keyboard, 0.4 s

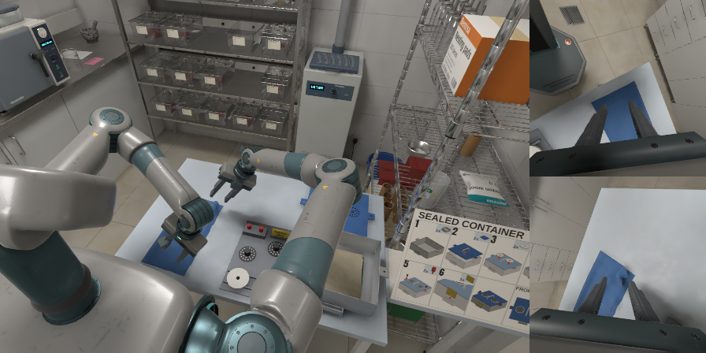R -157 829 792, -53 84 13, 85 53 4, 50. L -276 823 536, -43 89 15, -74 -44 50, 50. Base. Camera 912, 1 68 74, 100 -2 0

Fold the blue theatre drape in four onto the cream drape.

R> a1 r13 s8 i4 q8 l5 L> a19 r15 w11 k7 e11 l6
